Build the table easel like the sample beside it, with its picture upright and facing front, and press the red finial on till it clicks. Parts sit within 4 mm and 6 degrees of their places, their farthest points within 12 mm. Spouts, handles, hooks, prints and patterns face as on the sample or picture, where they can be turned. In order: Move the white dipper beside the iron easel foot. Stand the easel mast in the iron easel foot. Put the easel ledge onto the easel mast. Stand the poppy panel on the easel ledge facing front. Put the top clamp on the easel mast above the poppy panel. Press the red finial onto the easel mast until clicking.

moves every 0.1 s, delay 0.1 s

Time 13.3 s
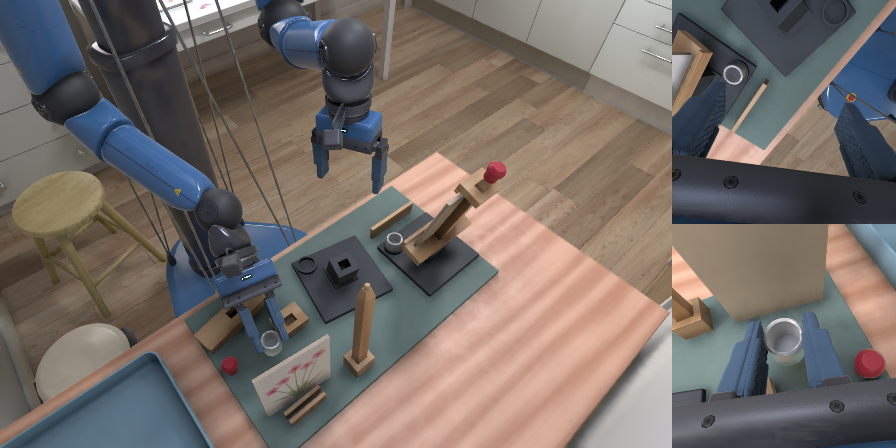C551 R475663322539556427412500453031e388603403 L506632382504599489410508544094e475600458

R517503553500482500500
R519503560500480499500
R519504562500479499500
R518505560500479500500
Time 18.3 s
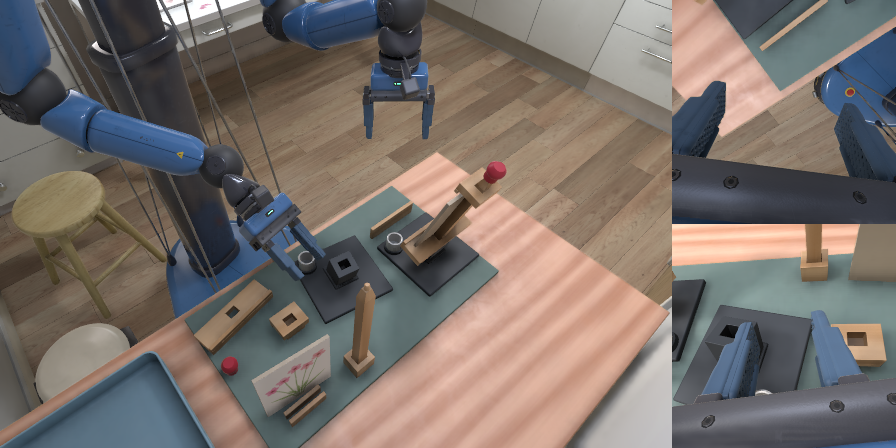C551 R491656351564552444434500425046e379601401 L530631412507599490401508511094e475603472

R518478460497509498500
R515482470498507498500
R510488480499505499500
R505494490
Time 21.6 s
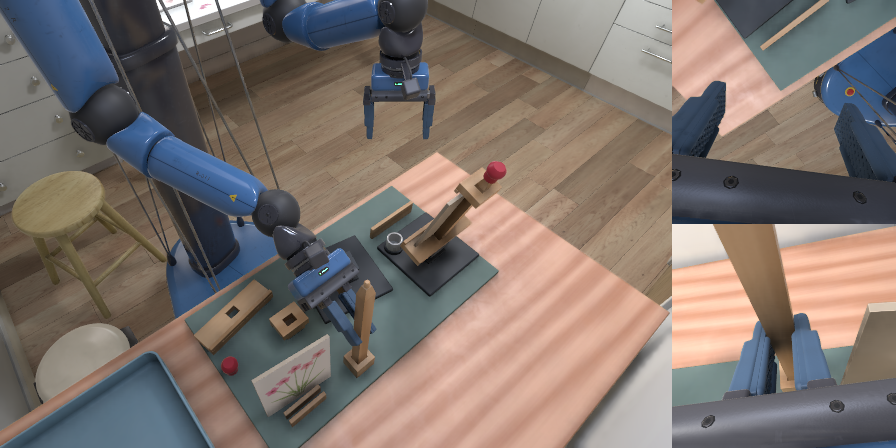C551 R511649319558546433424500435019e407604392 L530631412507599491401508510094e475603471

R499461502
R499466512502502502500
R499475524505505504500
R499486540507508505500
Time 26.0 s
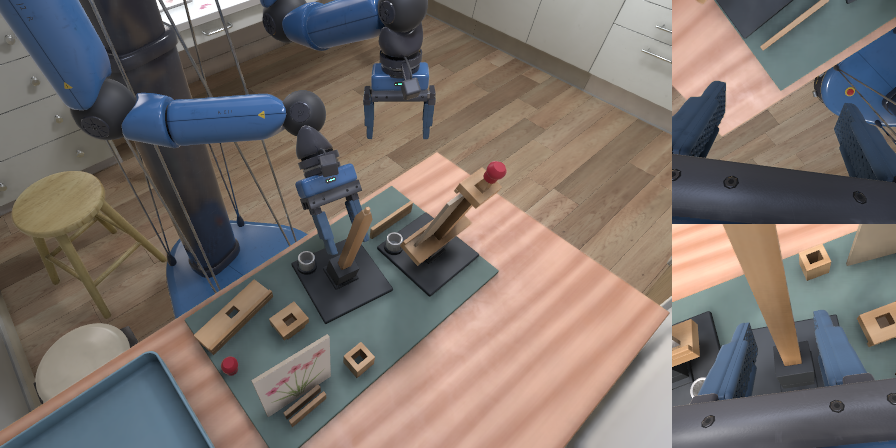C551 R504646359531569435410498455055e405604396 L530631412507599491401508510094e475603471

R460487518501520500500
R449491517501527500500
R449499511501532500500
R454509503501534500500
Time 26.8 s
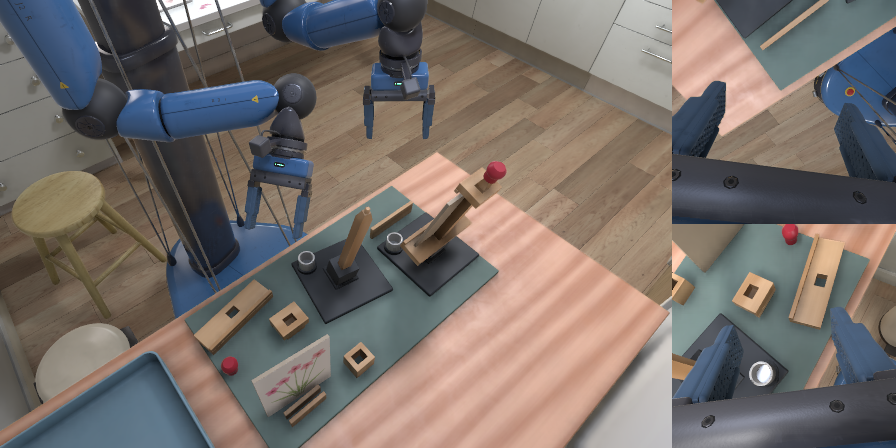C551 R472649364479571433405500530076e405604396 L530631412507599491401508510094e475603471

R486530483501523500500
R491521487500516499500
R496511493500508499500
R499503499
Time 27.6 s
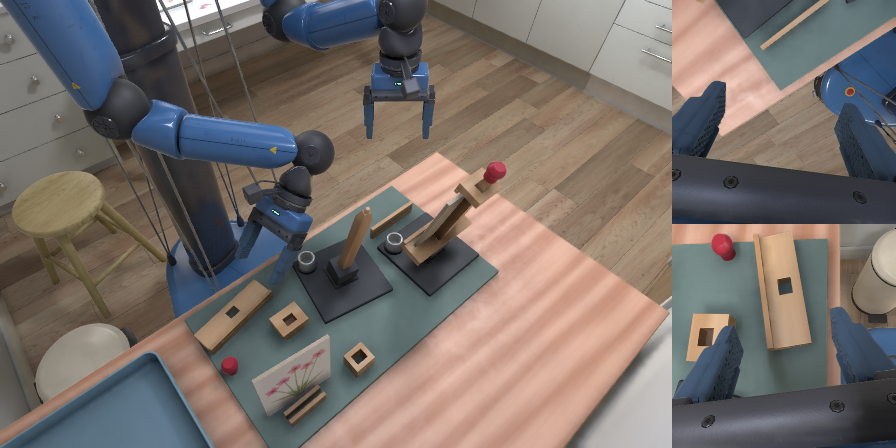C551 R465663356456572447423500564076e413603394 L530631412507599491401508510094e475603471

R494527492
R493528492
R494524494
R496517496
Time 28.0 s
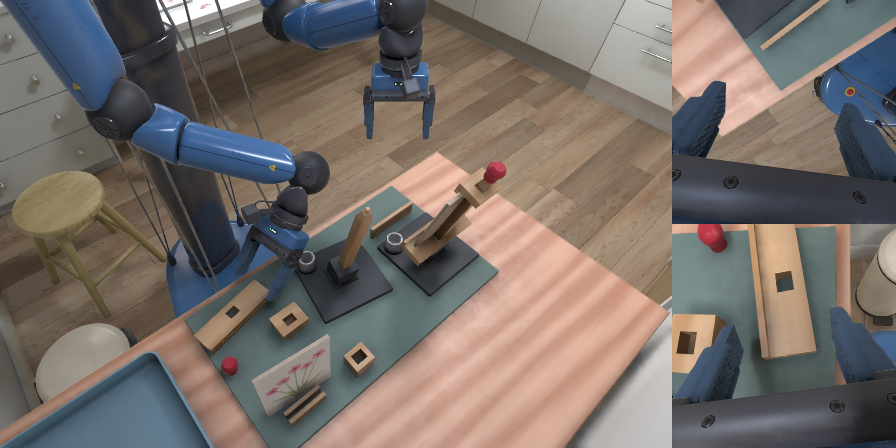C551 R462675352456572446423500563076e414603394 L530631412507599491401508510094e475603471

R499508498
hold
hold
hold
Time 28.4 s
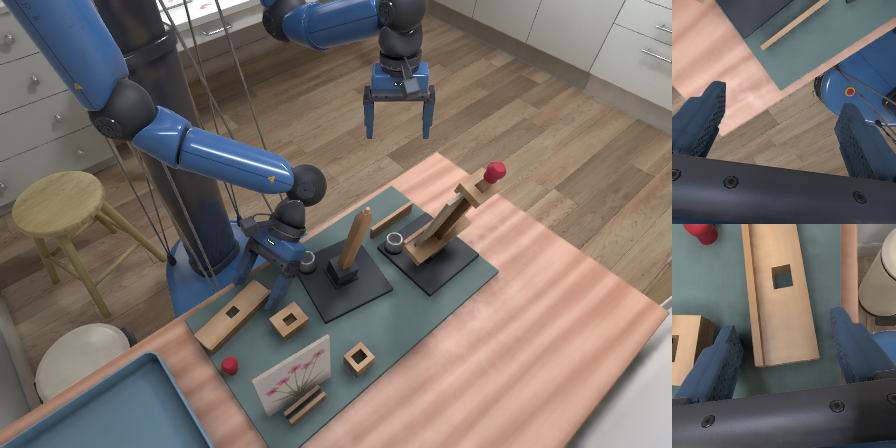C551 R461678351456572446422500563076e415603393 L530631412507599491401508510094e475603471

R500500500500500500460
R500500500500500500460
R500500500500500500460
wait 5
R500499500500500500460
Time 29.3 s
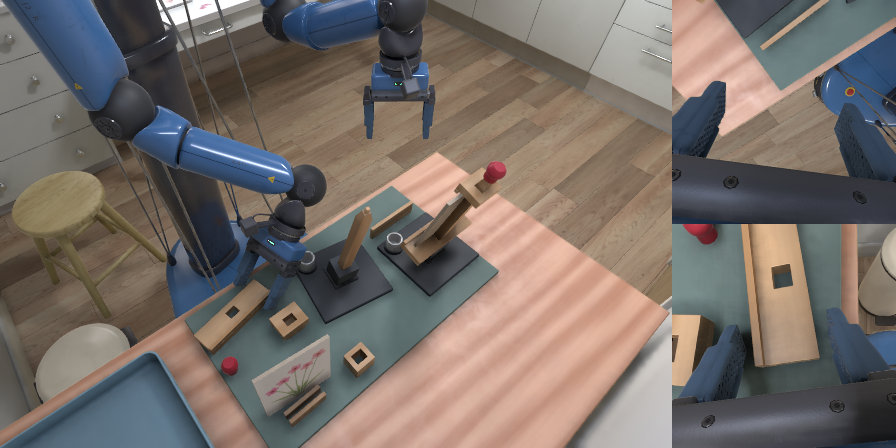C551 R461678351456572446422500563056e415603393 L530631412507599491401508510094e475603471

R500499500500500500460
R499500500500500500490
R500500500500500500490
R500500500500500500490
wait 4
R500488500
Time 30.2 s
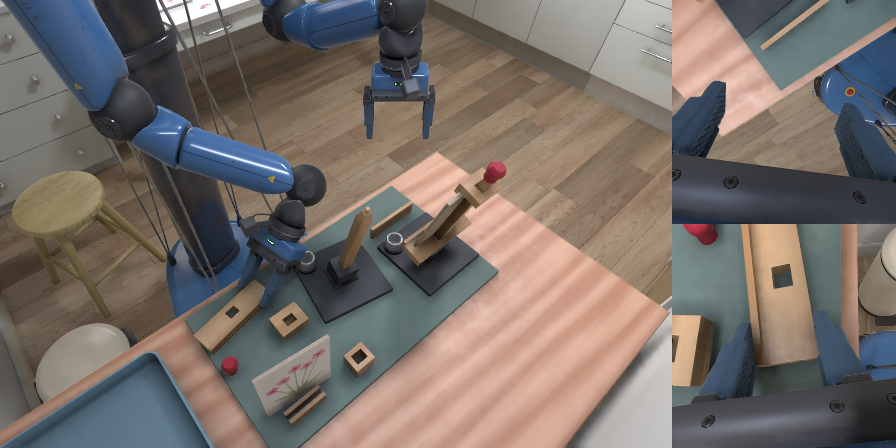C551 R461678351456572446422500563049e415603393 L530631412507599491401508510094e475603471

R500475500
R500467500500502497500
R501464500499506494500
R504469499499512489500
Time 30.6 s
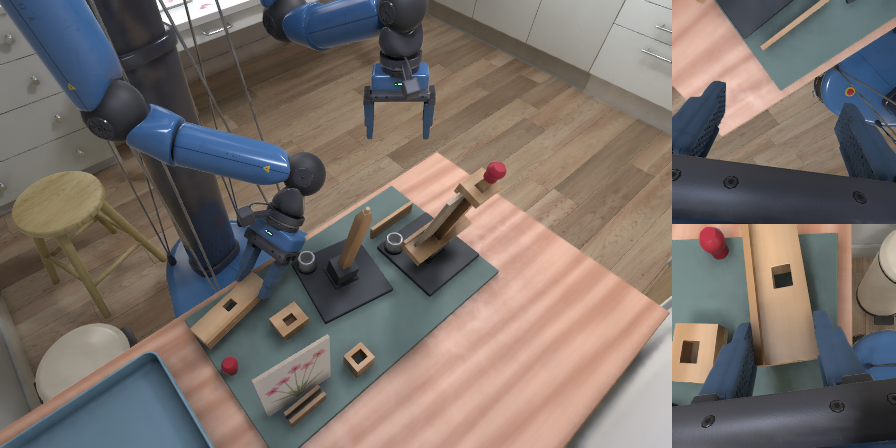C551 R462667351458574447424503565049e409604394 L530631412507599491401508510094e475603471

R507478499498518483500
R509483498498522480500
R509484498499523478500
R509483498500524478500
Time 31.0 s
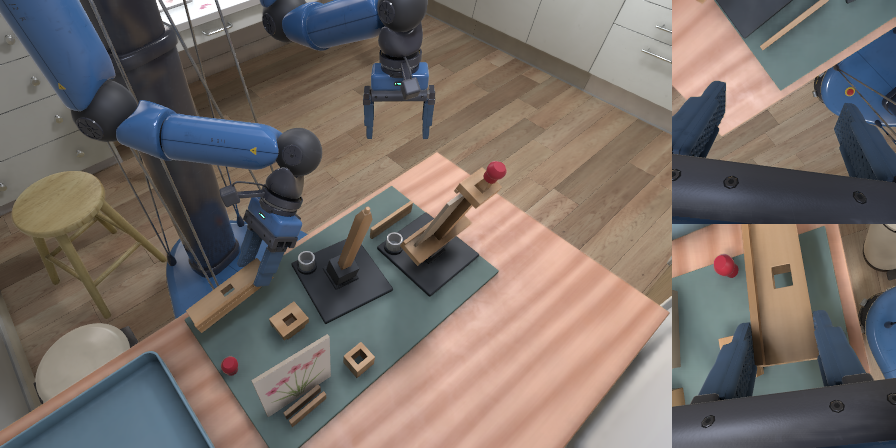C551 R465657351465583457448521583049e407604394 L530631412507599491401508510094e475603471

R509483498500525479500
R510482498500526480500
R510482498501526481500
R510481497502526481500
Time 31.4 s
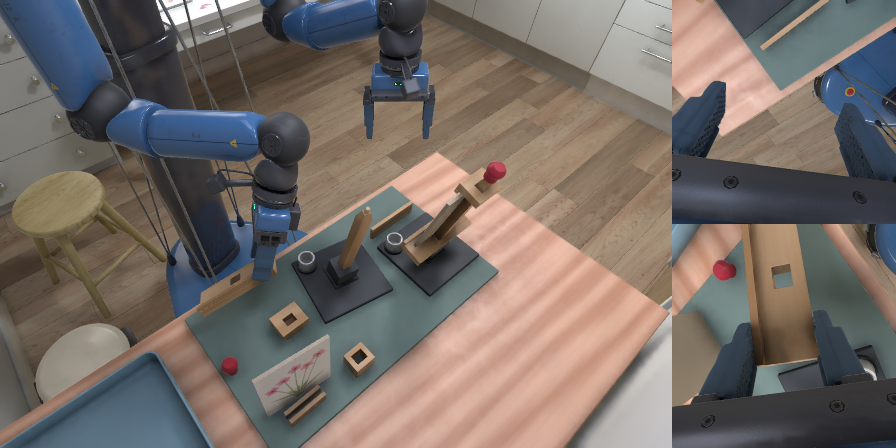C551 R469650350480593469492530595049e406604394 L530631412507599491401508510094e475603471

R511480497503526481500
R511479497504527482500
R510479497504527483500
R510479497505527483500
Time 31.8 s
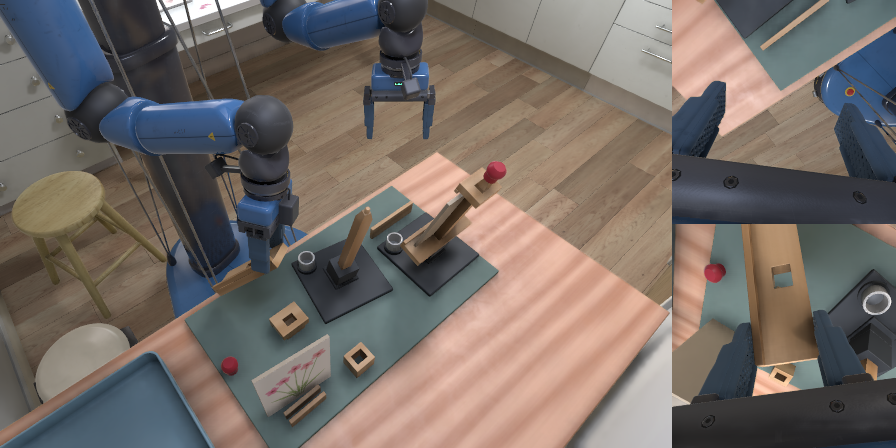C551 R474641349496598480538520590049e406604393 L530631412507599491401508510094e475603471

R511478497507527483500
R511477497508528484500
R511477497508528485500
R512476497510527485500
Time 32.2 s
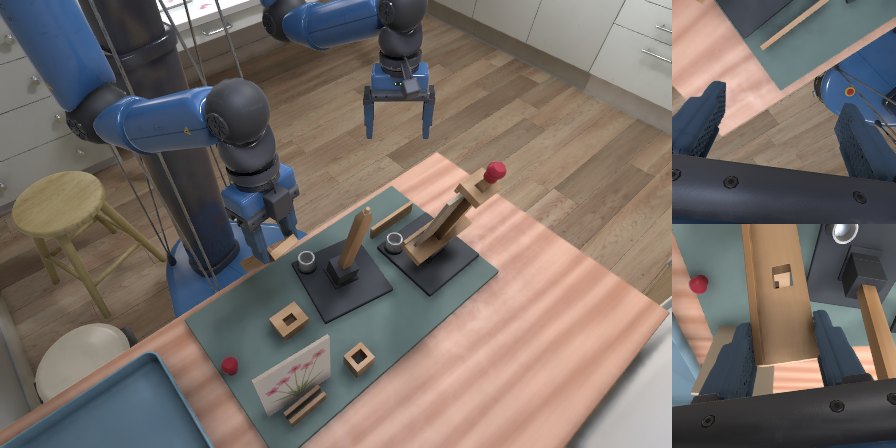C551 R478632348512598488570500571049e407604392 L530631412507599491401508510094e475603471

R512475496511527485500
R511475496512527486500
R511474496514527487500
R511473496515526487500
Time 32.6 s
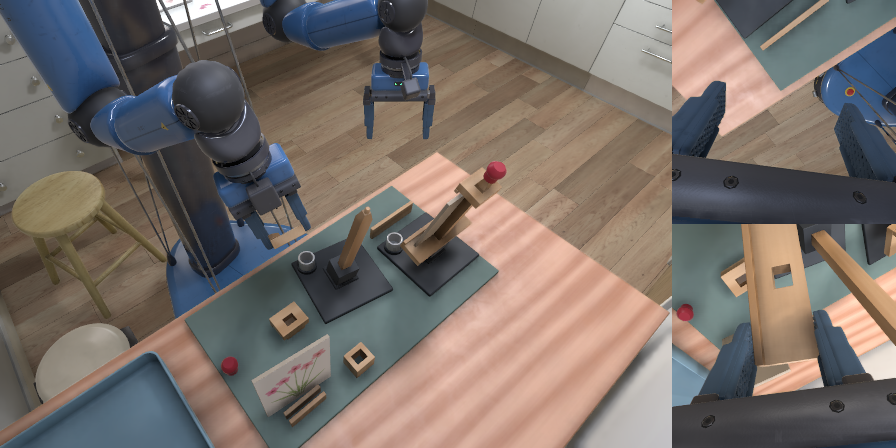C551 R483622346530595495590473534049e408604390 L530631412507599491401508510094e475603471

R512473496516525488500
R512473496518525489500
R512473496520525490500
R512474496521524491500
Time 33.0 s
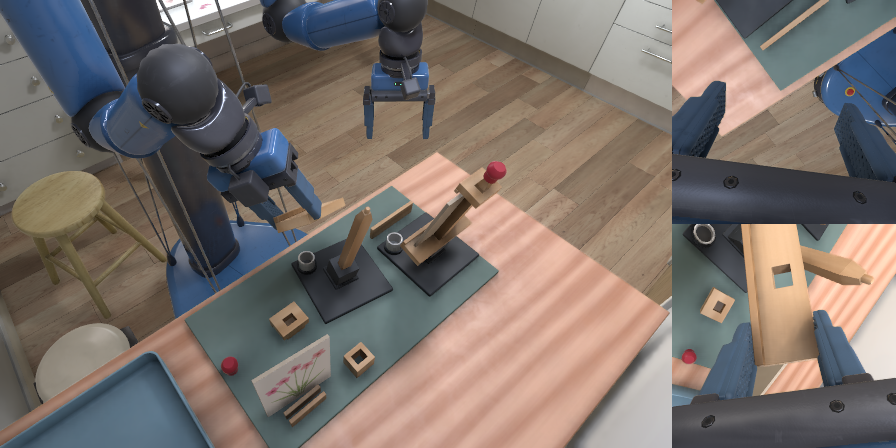C551 R489608344548588505587453483049e413603385 L530631412507599491401508510094e475603471

R512477497522522492500
R513481497524521495500
R512486496526520498500
R511495497528518501500
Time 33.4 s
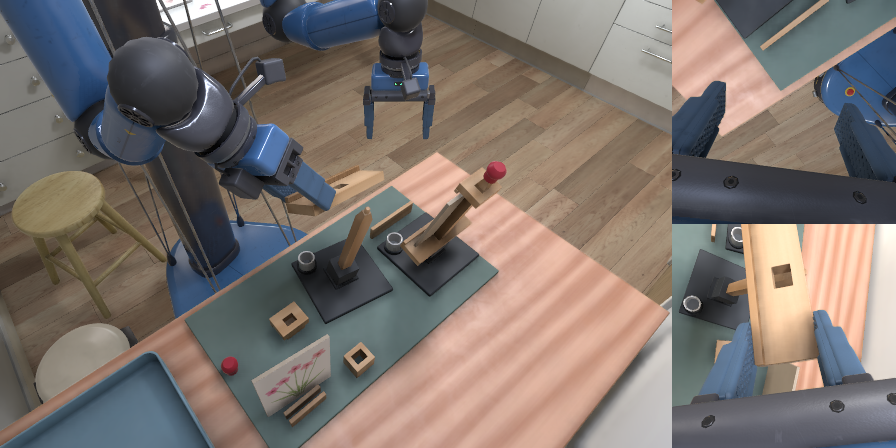C551 R495599343559579516570460441049e417601378 L530631412507599491401508510094e475603471

R511503497528516503500
R510509498527514506500
R508513499526511508500
R506514500519508506500
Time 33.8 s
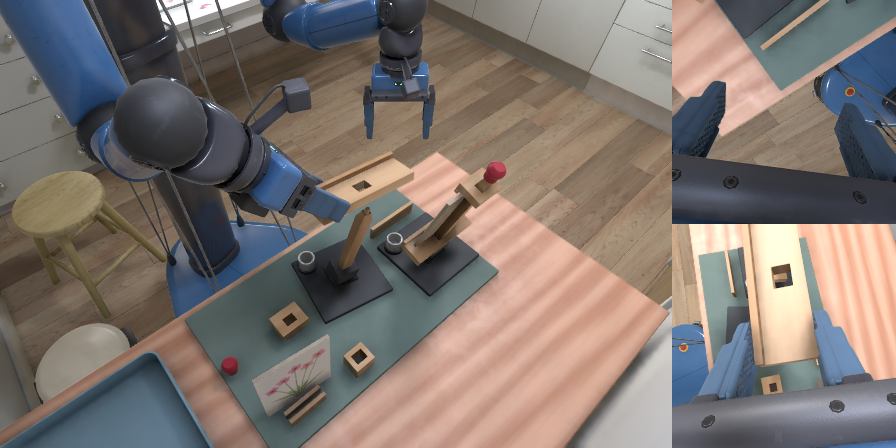C551 R499601342559573535555496416049e421599373 L530631412507599491401508510094e475603471

R503513501511505504500
R500507501505503502500
hold
hold
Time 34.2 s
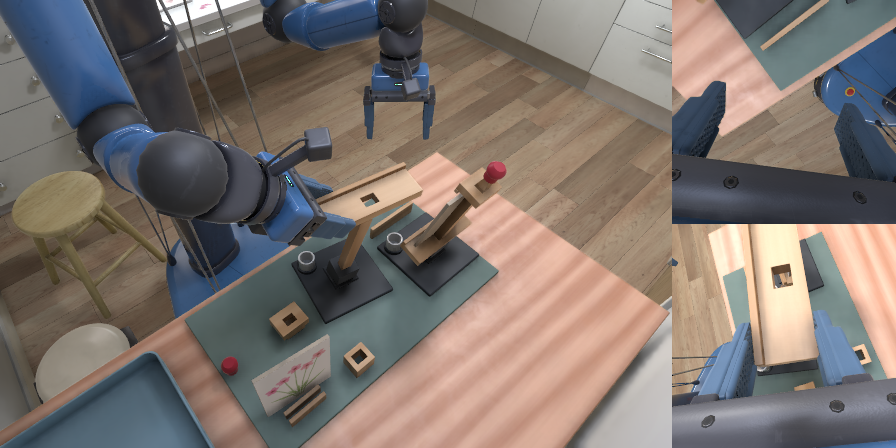C551 R500606342557571542549512414049e421599373 L530631412507599491401508510094e475603471

hold
R500505502501500500500
R499510504501500501500
R499514504502500502500
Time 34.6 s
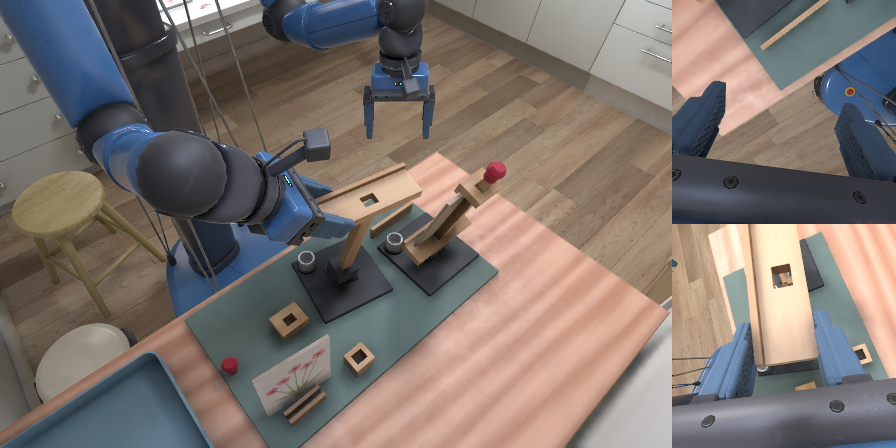C551 R500606342557571542549512413049e420599373 L530631412507599491401508510094e475603471

R498516504504500502500
R497517504505500502500
R497518504504500502500
R497523506503500502500
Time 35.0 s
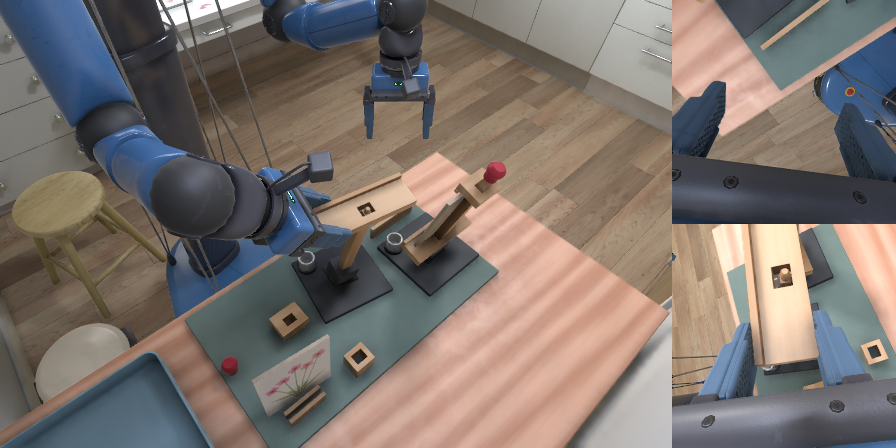C551 R499614344554570546548519414049e419600375 L530631412507599491401508510094e475603471

R497530508502500501500
R495535509502500501500
R495536509
R495537509
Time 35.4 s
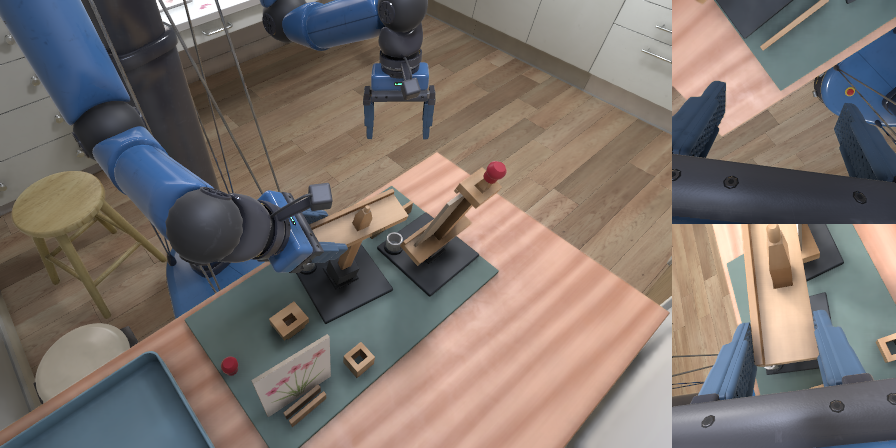C551 R498628347553569549548523415049e415602380 L530631412507599491401508510094e475603471

R496537509501499501500
R496537509
R495537509
R495537509501500500500
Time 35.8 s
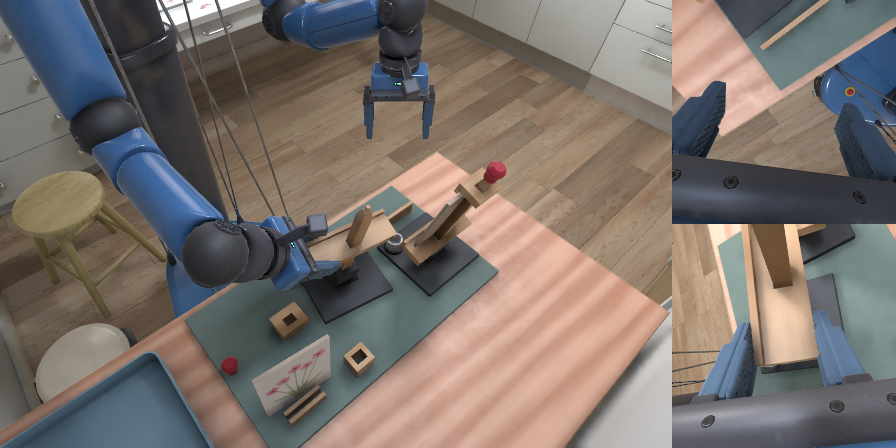C551 R496643351552569550548524416049e413602382 L530631412507599491401508510094e475603471

R496535509
R497528507
R498520506
R499513504
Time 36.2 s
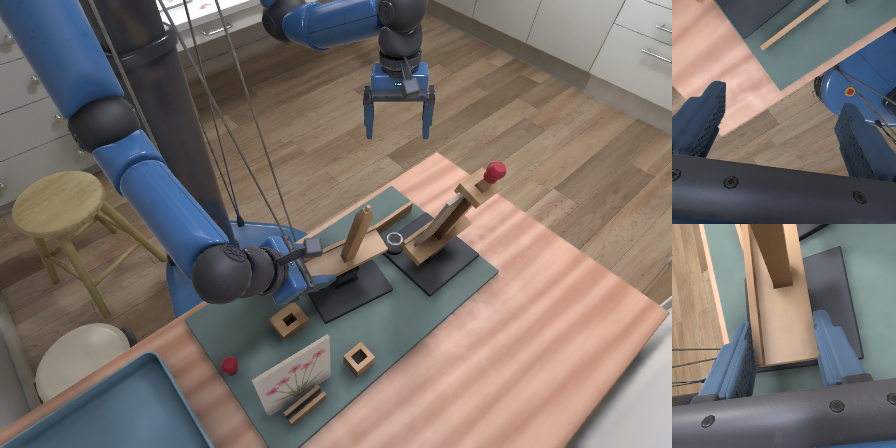C551 R494658354552569550548525416049e412603384 L530631412507599491401508510094e475603471

R499508503
R500504502
hold
R500500501500500501500
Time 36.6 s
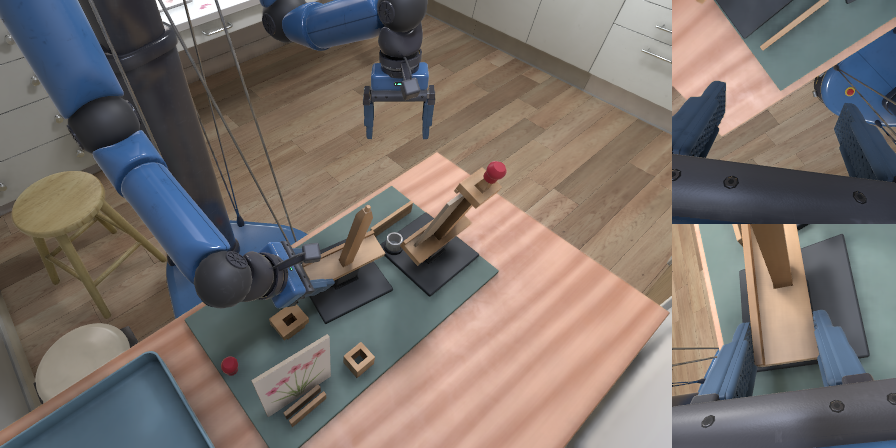C551 R493662355552569550548525416049e411603384 L530631412507599491401508510094e475603471

hold
hold
R500500500500500500500
hold
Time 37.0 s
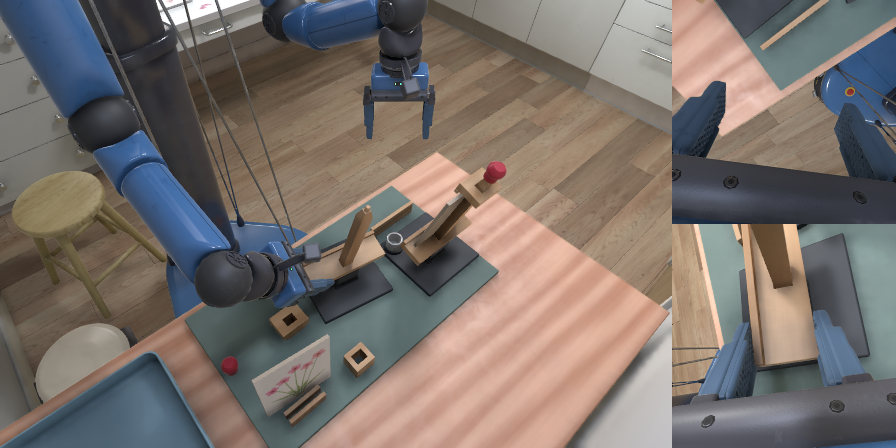C551 R493662355552569550548525416049e411603384 L530631412507599491401508510094e475603471

hold
hold
R500500500500500500500
hold
hold
hold
R500500500500500500515
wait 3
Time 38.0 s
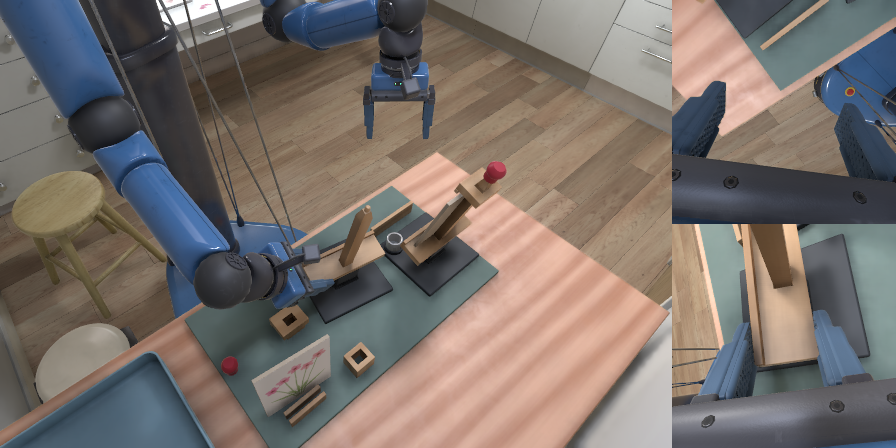C551 R493662355552569550548526416056e411603384 L530631412507599491401508510094e475603471

hold
hold
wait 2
R494492495
R489485490499499500500
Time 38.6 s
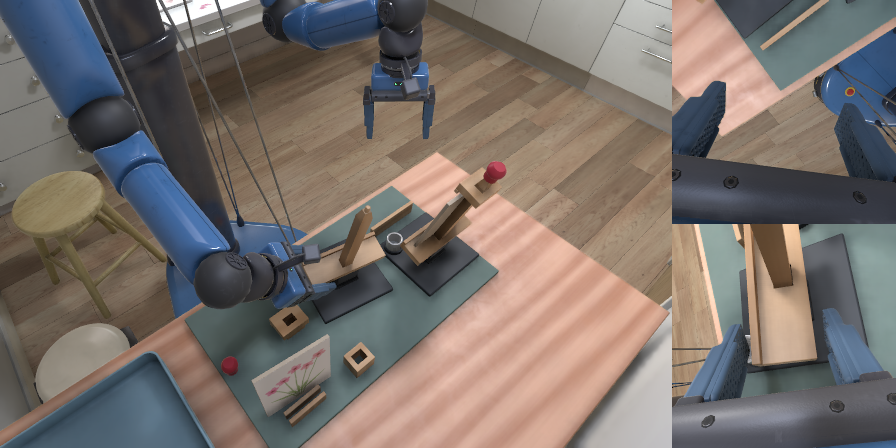C551 R493661355552569550548526416064e411603384 L530631412507599491401508510094e475603471

R487482488497497500500
R488482487494495499500
R494487489488489497500
R499492491483483496500
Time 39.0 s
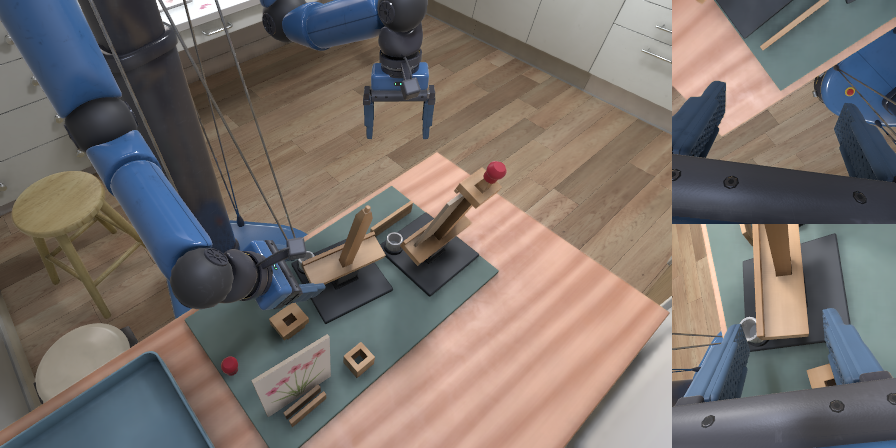C551 R488653349550573548556515418064e410603384 L530631412507599491401508510094e475603471

R502493492480480496500
R503493491479478496500
R503493491479477496500
R502492491479476496500
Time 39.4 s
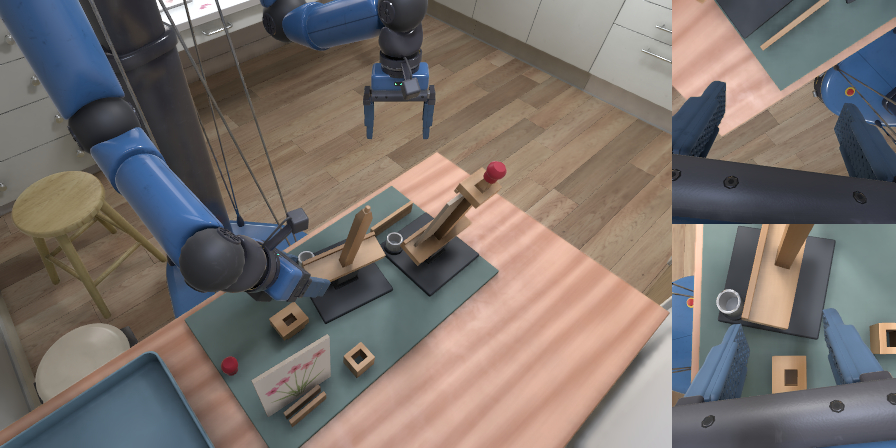C551 R489651345542582540577491437064e412603383 L530631412507599491401508510094e475603471

R502492491480475497500
R503492491480475498500
R503492491481475499500
R502491490481475500500
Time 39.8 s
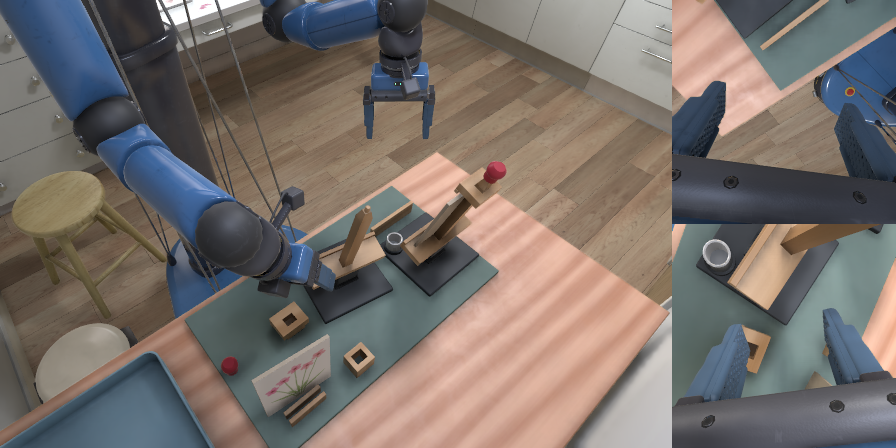C551 R490647341532591526594472480064e415602382 L530631412507599491401508510094e475603471

R503491490482474501500
R503491490483474501500
R502491490483474502500
R502491490483473504500
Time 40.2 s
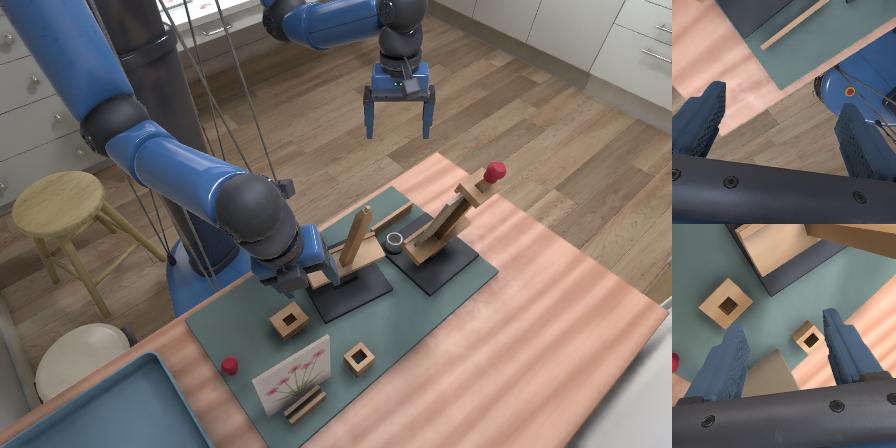C551 R491644337525596513594473520064e417602381 L530631412507599491401508510094e475603471

R503491489484472505500
R503491489485472506500
R503492489487473508500
R503493488488473510500
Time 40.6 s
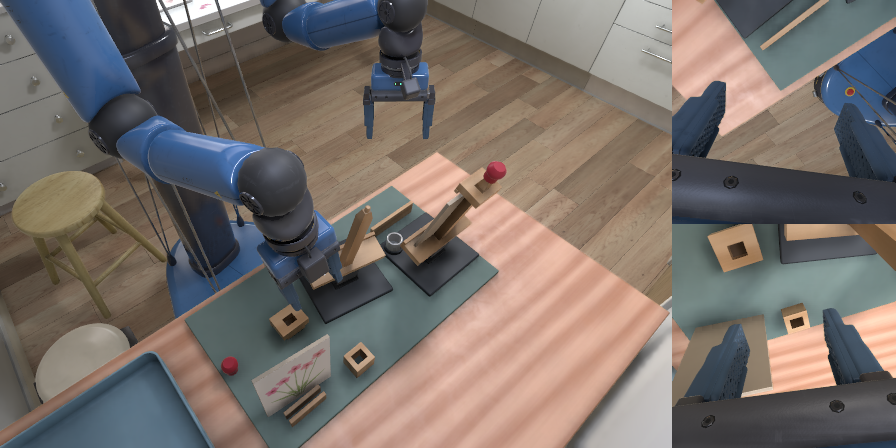C551 R493639331513599496575492566064e423600380 L530631412507599491401508510094e475603471

R503494488489473511500
R503494488490473512500
R503495488491472514500
R503496487493473515500
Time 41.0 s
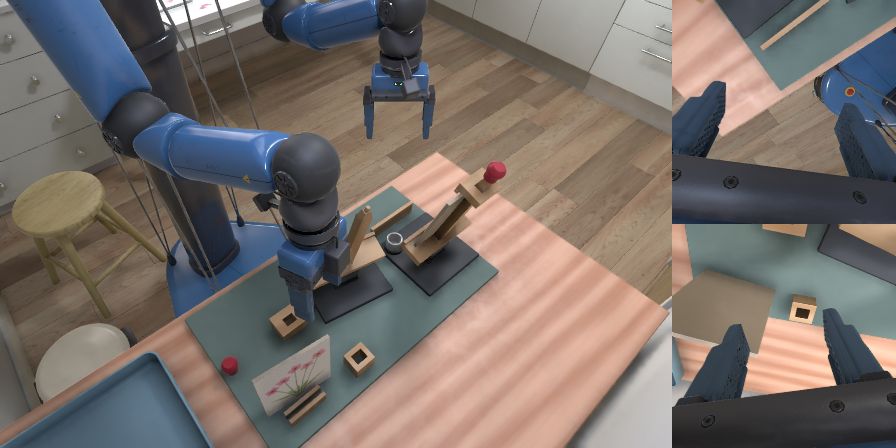C551 R494637327501599485546513588064e428599378 L530631412507599491401508510094e475603471

R503497487495474517500
R503498487496475519500
R503498487498475520500
R502498487500476521500
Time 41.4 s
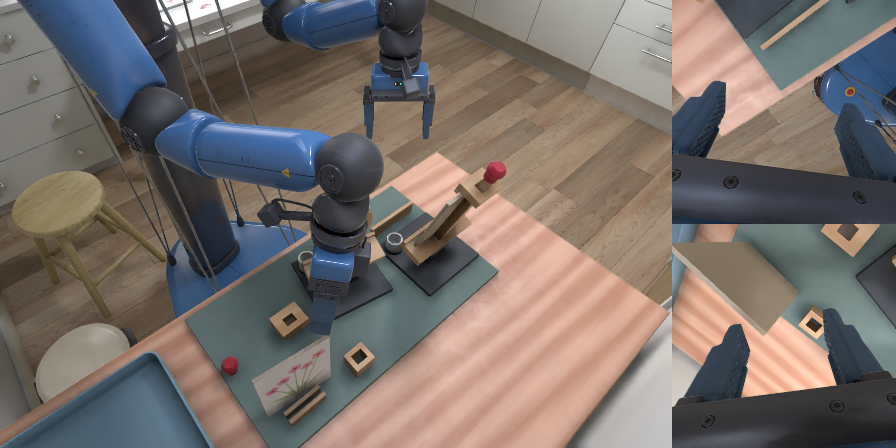C551 R496636321483595474503527596064e436595375 L530631412507599491401508510094e475603471

R501498489502477522500
R501498490504479522500
R500498490505481522500
R499498491506483522500
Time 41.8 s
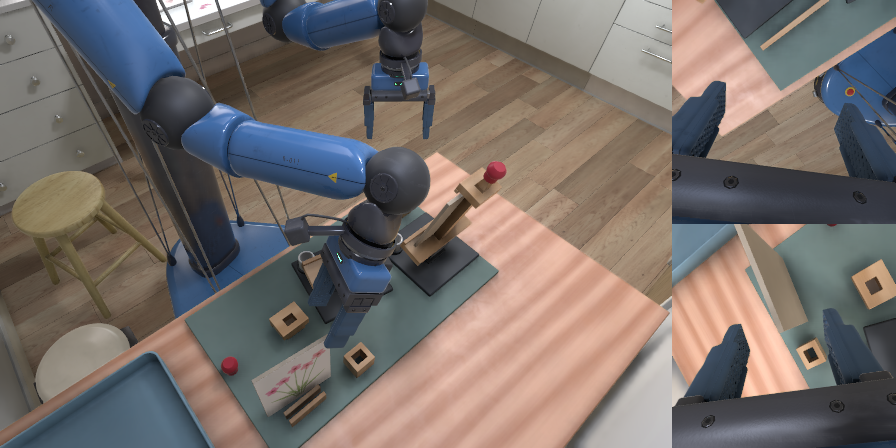C551 R496636316462587468463517591064e446589372 L530631412507599491401508510094e475603471

R499497494506487518500
R499497497504492511500
R499499498502496505500
hold
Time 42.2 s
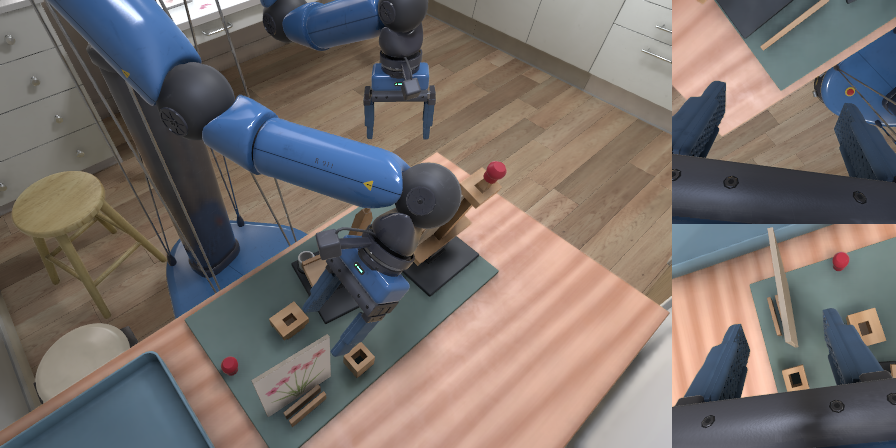C551 R496635314448579466446500584064e455582369 L530631412507599491401508510094e475603471

hold
hold
R496510499500500500468
R493521496
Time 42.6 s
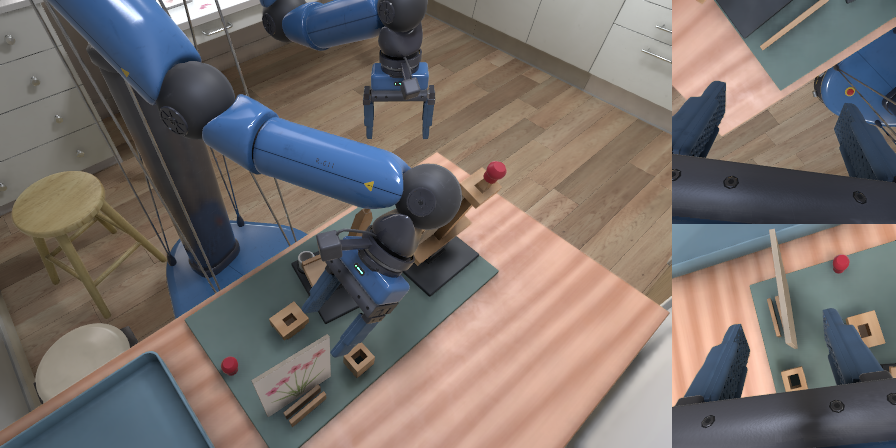C551 R496636313448579466445500584064e455582369 L530631412507599491401508510094e475603471

R490528495500501499500
R491528494
R492524496
R495516497
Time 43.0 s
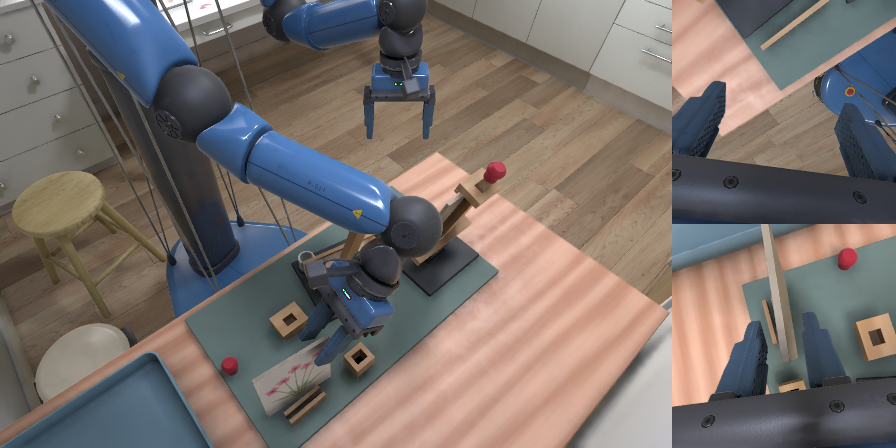C551 R492648311448579467446500584032e454582367 L530631412507599491401508510094e475603471

R498508499
R500502500
R500500500
hold
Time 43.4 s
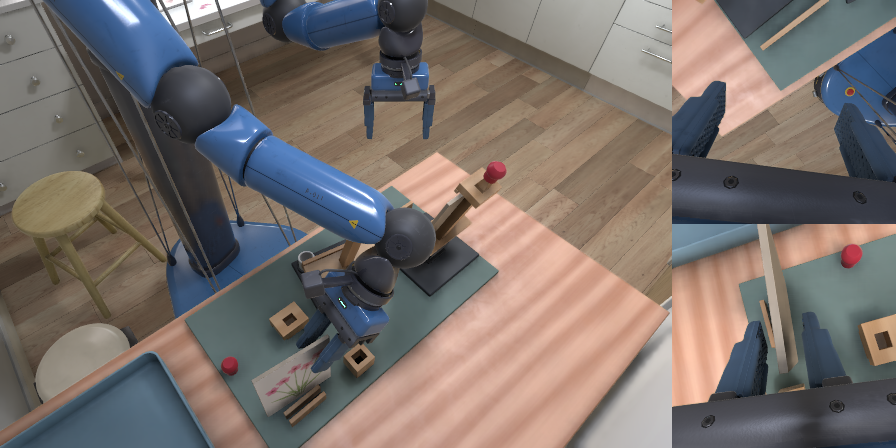C551 R491650310448579467446500584032e454582367 L530631412507599491401508510094e475603471

R500500500500500500468
R500499500
R500499500
hold
hold
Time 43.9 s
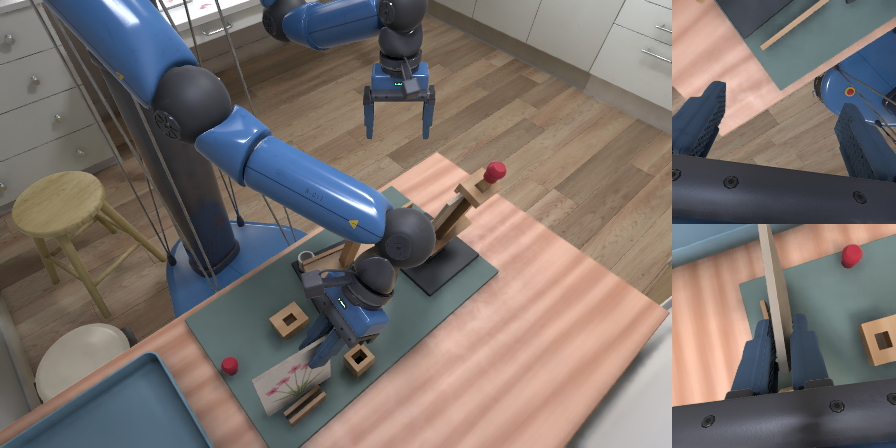C551 R491650310448579467446500584010e454582367 L530631412507599491401508510094e475603471

hold
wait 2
R500489500499499499500
R501477500498499498500
R500467501499501499500
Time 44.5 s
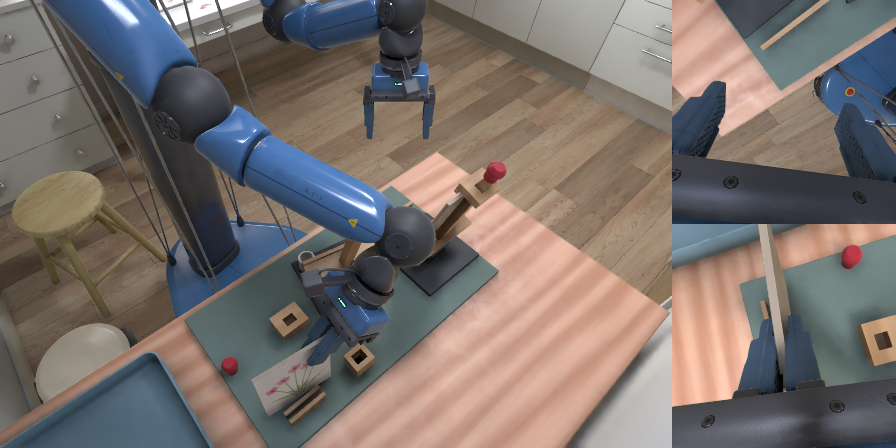C551 R491649310449579466446501584009e453583367 L530631412507599491401508510094e475603471

R499462502499503498500
R499470504497507493500
R499483506495512487500
R499492508493517481500
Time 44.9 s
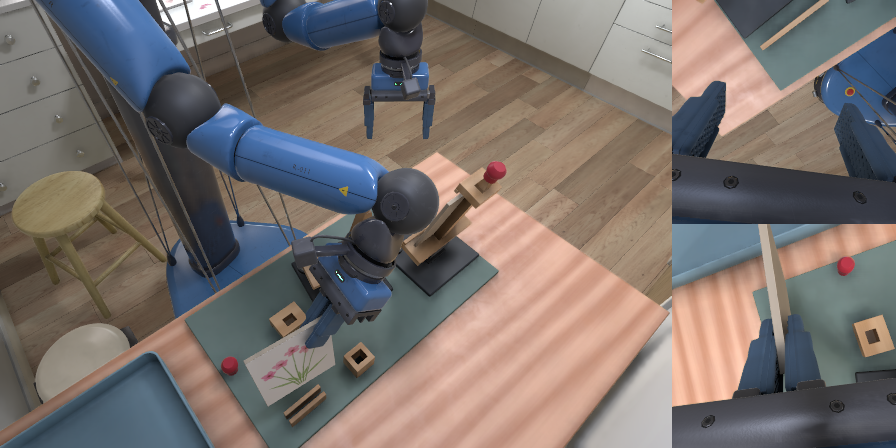C551 R491634312454582467452509587009e447588370 L530631412507599491401508510094e475603471

R499495510492520478500
R498496512494523478500
R498495513495524478500
R498495513497524478500
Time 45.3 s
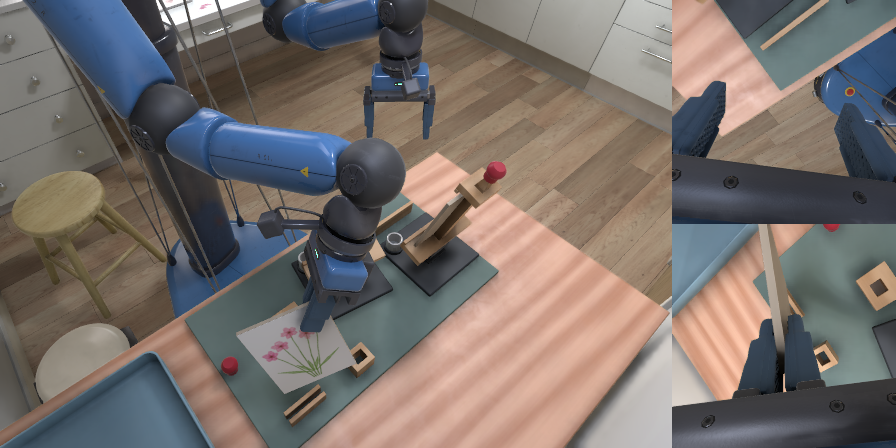C551 R491631316473592470488528595009e438594374 L530631412507599491401508510094e475603471

R497495513499525479500
R497494514500526480500
R497494514501527481500
R496494514504527482500
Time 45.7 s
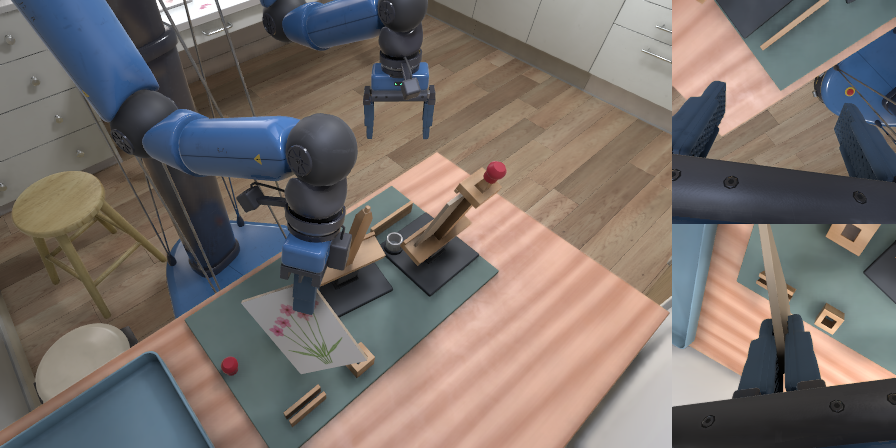C551 R490629321491596475528527592009e431597377 L530631412507599491401508510094e475603471

R496494515505527482500
R496493515506527483500
R496493515508528484500
R496493515510528486500
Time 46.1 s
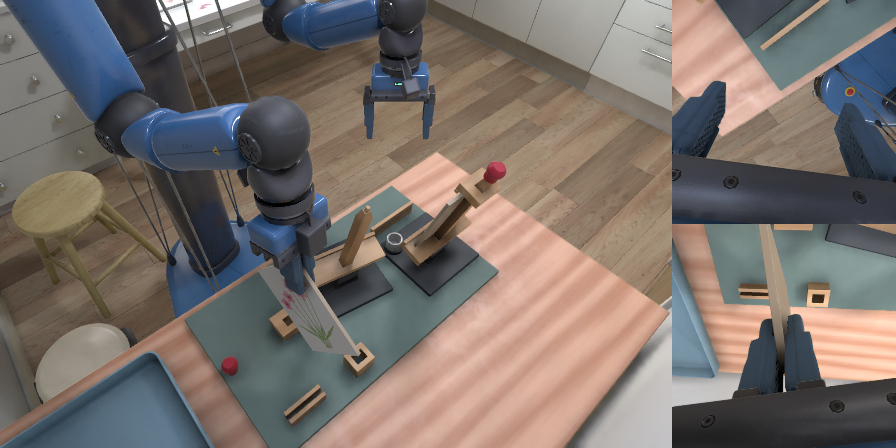C551 R488627328508598482568507573009e423600381 L530631412507599491401508510094e475603471

R495493516511528487500
R495493516512528487500
R495493516513528488500
R495493516515527489500
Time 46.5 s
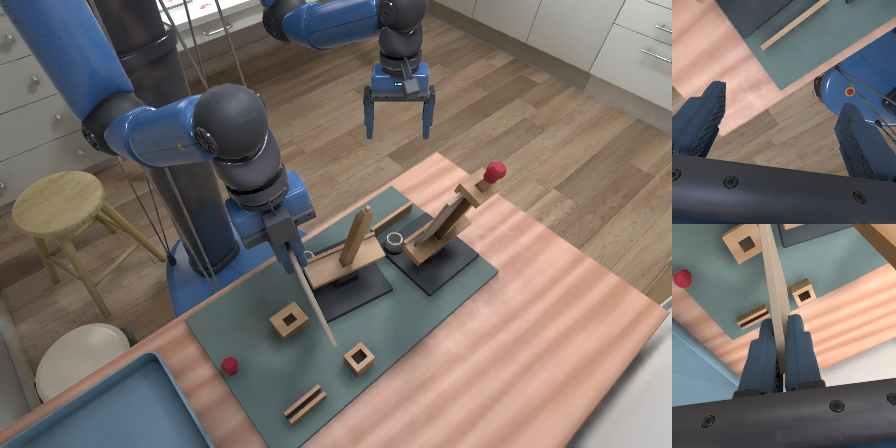C551 R486623335525597493592478532009e414603385 L530631412507599491401508510094e475603471

R495493516516527490500
R495492516517527492500
R495492516518527493500
R495493516518527494500
